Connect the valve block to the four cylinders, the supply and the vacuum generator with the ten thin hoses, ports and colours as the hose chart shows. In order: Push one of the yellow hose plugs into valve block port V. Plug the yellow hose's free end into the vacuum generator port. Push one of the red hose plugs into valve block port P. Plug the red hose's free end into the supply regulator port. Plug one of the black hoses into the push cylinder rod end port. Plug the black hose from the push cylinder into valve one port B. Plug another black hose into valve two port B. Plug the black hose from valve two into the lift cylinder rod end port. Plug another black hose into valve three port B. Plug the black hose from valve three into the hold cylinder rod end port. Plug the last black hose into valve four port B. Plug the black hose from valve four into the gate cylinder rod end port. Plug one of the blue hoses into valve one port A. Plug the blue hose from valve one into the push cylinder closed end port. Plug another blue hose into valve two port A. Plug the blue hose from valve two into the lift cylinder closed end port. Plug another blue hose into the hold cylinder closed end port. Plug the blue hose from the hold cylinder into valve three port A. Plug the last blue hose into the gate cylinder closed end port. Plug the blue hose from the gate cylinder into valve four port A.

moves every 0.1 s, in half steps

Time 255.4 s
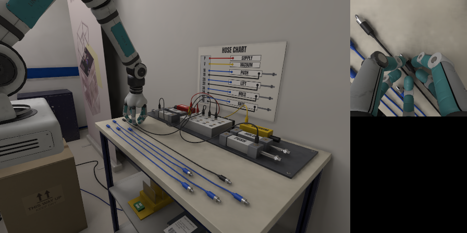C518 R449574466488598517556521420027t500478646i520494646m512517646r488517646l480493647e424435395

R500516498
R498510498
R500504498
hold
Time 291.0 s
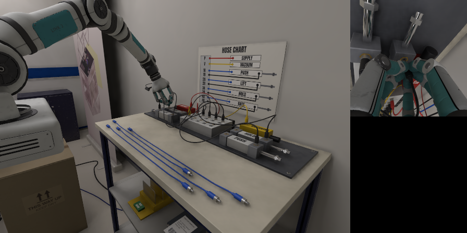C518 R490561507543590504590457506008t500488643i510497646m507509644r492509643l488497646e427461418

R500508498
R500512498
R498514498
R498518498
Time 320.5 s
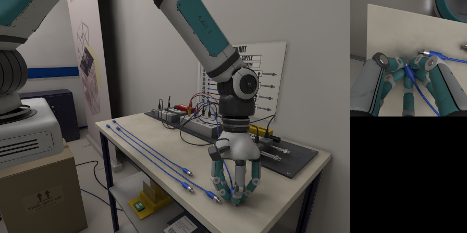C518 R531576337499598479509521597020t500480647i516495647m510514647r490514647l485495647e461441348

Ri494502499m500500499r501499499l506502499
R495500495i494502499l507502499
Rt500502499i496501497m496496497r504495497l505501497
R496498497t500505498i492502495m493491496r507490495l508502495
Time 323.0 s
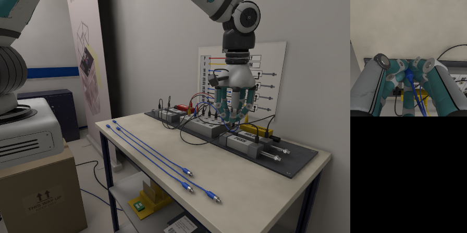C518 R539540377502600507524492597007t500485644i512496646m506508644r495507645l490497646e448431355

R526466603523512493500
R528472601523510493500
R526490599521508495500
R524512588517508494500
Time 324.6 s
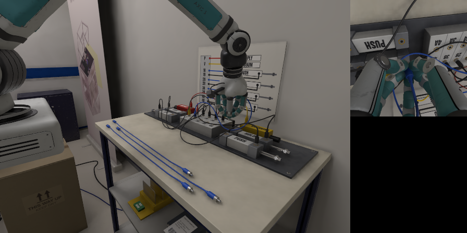C518 R548548409511595529533469589006t500485644i512497646m506508644r495507645l490497646e456439364

R490544488509502495500
R493542491507502497500
R495536495504500499500
R496526497
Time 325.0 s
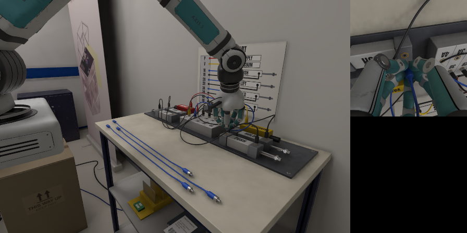C518 R546558408513593533533464588006t500485644i512497646m506508644r495507645l490497646e458441363

R496512497
hold
hold
hold
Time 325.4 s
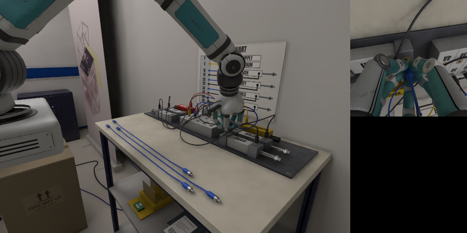C518 R546561407513593534532464587006t500485644i512497646m506508644r495507645l490497646e459442363

R500498500
R500500500
R498506500
R498510498
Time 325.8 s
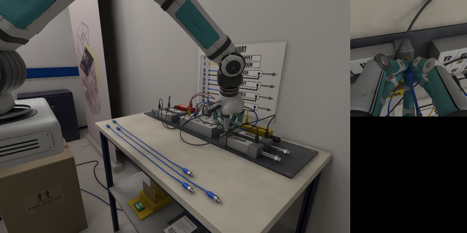C518 R546561408513593534532464587006t500485644i512497646m506508644r495507644l490497646e459442363

R498514498
R498518498
R498520498500500500500
R498522498
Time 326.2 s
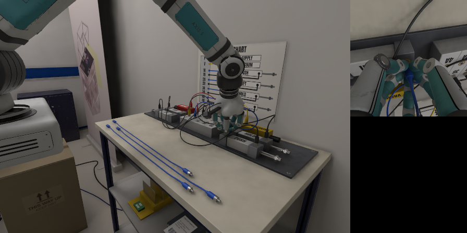C518 R546563408514593534532463587006t500486644i512497646m506508644r495508645l490497646e460443364

R498524498
R498526500
R498520500
R498522498
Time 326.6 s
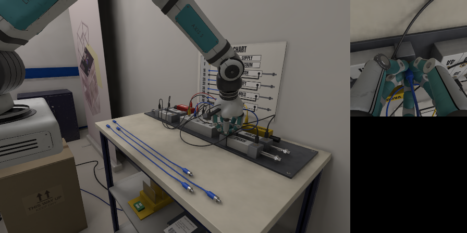C518 R546564408514593534532463587006t500486643i512498645m505509644r495508645l490497646e460444364

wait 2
R498514500
R498506500
R498502500
R498496498
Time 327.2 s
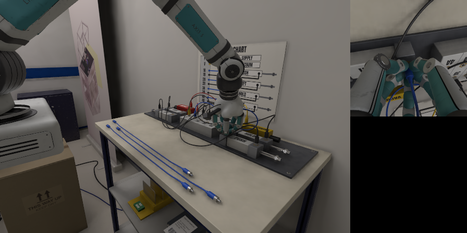C518 R546564408513593534532464587006t500486643i512497646m506508644r495508645l490497646e460443364

R498494498
hold
R500494498
hold
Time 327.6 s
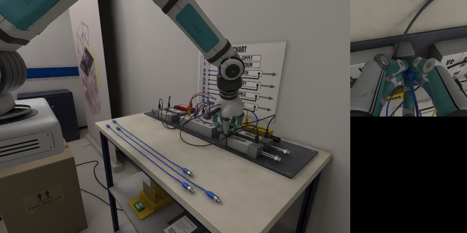C518 R546564408513593534532464587006t500486644i512497646m506508644r495508645l490497646e460443364

hold
R498502498502500498500
R498508498
R498514498
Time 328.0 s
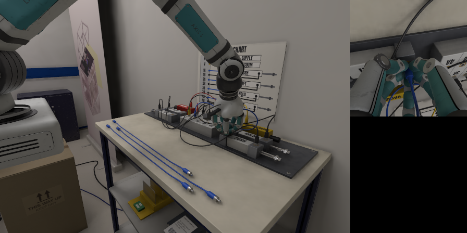C518 R546564408514593535532463587006t500486644i512497646m506508644r495508645l490497646e460443363

R498518500
R498518500500500500500
hold
hold
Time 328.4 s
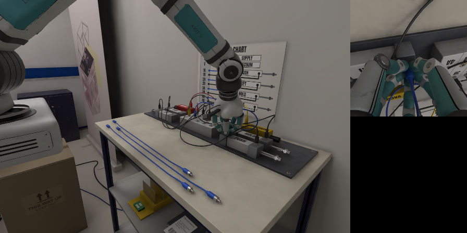C518 R546564408515593535532462587006t500486643i512498646m505509644r495508645l490497646e460443363

R498512500
R498506500t500518488i468509475m483476477r517475476l532509474
R498504500t500512493i477506483m488483485r512482484l523507482
R498502498t500501499i494501495m498497496r502497496l505501494
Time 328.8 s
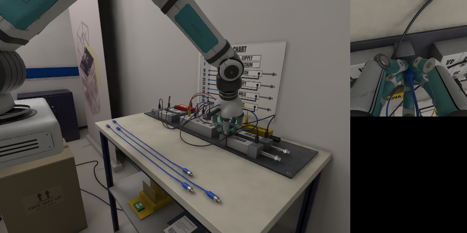C518 R546564408514593535532462587007t500485644i512497646m506508644r495508645l489497646e460443363

R498500498t500494502i507497500m506508502r494508501l492497500
R498498498t500493503i509496501m507509503r492510502l490496501
Rt500493503i509496502m508510503r492510503l489496502
Rt500493503i505498502m504504502r496505502l494498502
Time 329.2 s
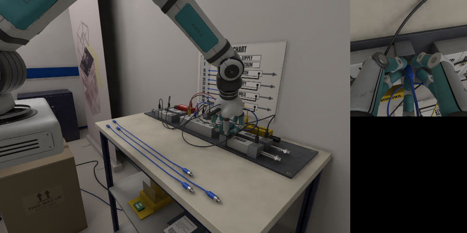C518 R546564408514593535532462587026t500481645i521493646m513518647r487518646l479493646e460443363

R498500500t500493503m501501501r499501501l497499501
Rt500493503i499500500m499499500
Rt500493503
R498492498t500493503
R498464498
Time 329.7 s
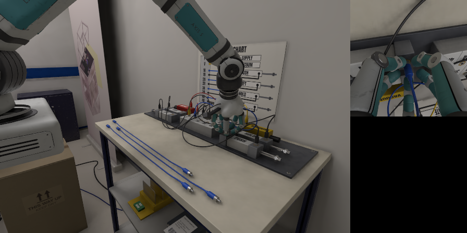C518 R546563408514593535532462587027t500479646i521493647m513518647r487518647l478493647e459443363

R498432498500498500500t500495502
R496404497498494502500t500502499l501500500
R489392490492486503500t500504499
R469396475485474504500t500504499
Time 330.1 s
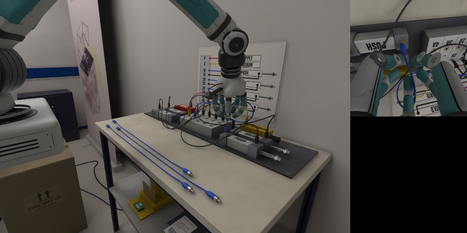C518 R546547407512593534529464589030t500475648i521493647m513518647r487518647l478493647e452436361

R448422456479462505500t500503499
R424470435473454504500t500501499
R412512425469448504500
R406532422466446499500
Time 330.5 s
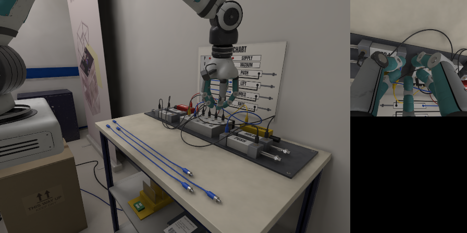C518 R530536393501599517497483599028t500478647i521493647m513518647r487518647l479493647e442428358

R406538422466444495500
R406542424467446493500
R411548427471450492500
R424560437475456492500
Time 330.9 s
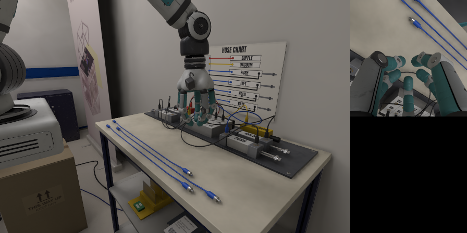C518 R513544378504600496462505592028t500478647i521493647m513518647r487518647l479493647e430422356

R442568453481466491500
R463572473487476492500
R482566485491484495500
R493554495
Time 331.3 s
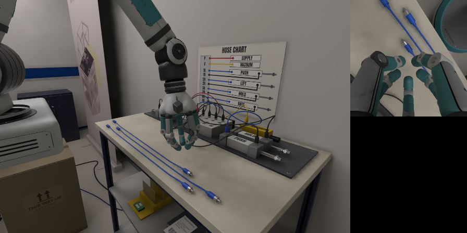C518 R502561369513598485442520579028t500478647i521493647m513518647r487518647l479493647e431422357

R498536498
R498516498
hold
hold
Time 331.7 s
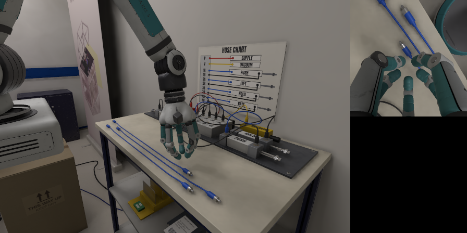C518 R502566369513598484441520578028t500478647i521493647m513518647r487518647l479493647e435424358

hold
R504510488
R509520477500498502500
R510528475
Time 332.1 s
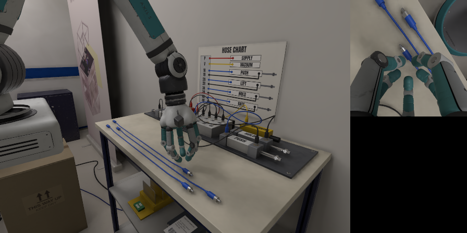C518 R503568367512598484441520578028t500478647i521493647m513518647r487518647l479493647e437425358

R507530481
R502528488
R501524494
R498518498
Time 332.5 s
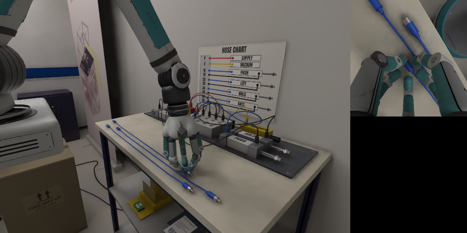C518 R504575364512598484440520578028t500478647i521493647m513518647r487518647l479493647e442428358

R498510500
R498506500
R498504498
R499504496
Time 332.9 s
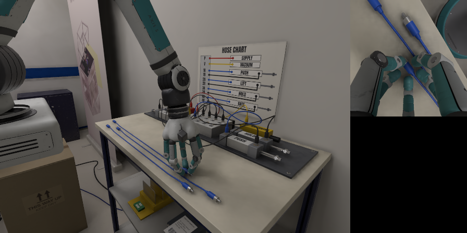C518 R504576364512598484441520578028t500478646i521493647m513518647r487518647l479493647e443429359

R501504494
R503504492
R503504492t500500501i498501500m499498500r502498500l502501500
R501502492t500503501i495502500m497495500r504495500l505502500
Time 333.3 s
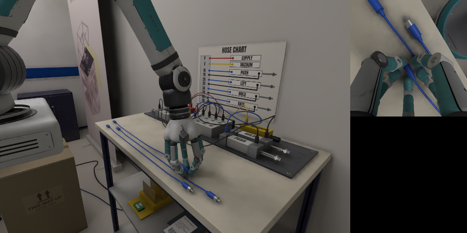C518 R505576363512598484441520578026t500479646i520493647m513517647r487517647l479493647e444429358

Rt500499501i495502500m497495500l505502500
R499502496i494502499m496495499r504495499l506502499
Ri494502499m496495499r504495499l506502499
R501502496i495502500m499499499r501499499l505502500
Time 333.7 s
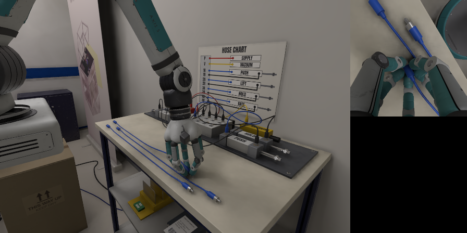C518 R505576363512598484440520578019t500479646i514496647m510513647r490513647l486495646e444429358

Ri495501500l505501500
R499500496t500502499i497501498m497496497r504495497l503501498
R499498496t500505498i493501495m493491495r507491495l507502495
R499494496
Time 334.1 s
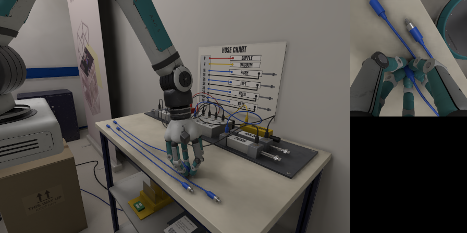C518 R506576362512598484440520578018t500480646i513497647m509512647r491512647l487496647e444429358

R498488498i492502495m494494496r505494496
R498482500m496496497r504496497l507502496
R498478500m497497498
R498484498i493502496
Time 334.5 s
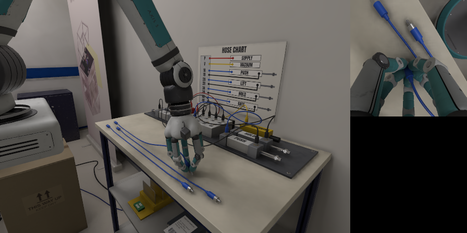C518 R506572362512598484441520578012t500482645i512496646m507509645r493510646l488496646e442428357

Rr503496498l507501496
R500498498
Rl508501496
Ri492502496m498496498
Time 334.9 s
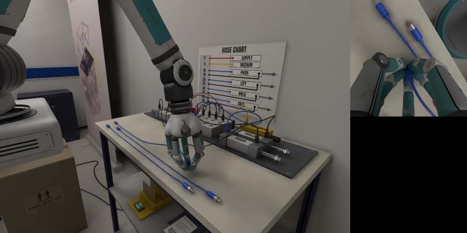C518 R506572362512598484440520578012t500482645i512496646m507510646r493509646l488496646e441427357

hold
R496494501t500507496i486504491m494491494r506491494l514503491
R493480507t500515492i475507482m487483486r513482486l524507483
R488462514t500521486i468510472m482476477r518476476l532509473
